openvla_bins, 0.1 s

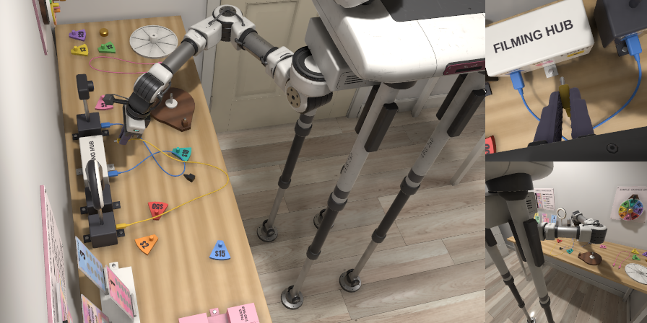R -356 -69 1640, -45 59 67, -19 -80 57, 11. Camera 1408, 11 -60 -79

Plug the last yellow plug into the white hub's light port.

126 131 138 129 126 125 0
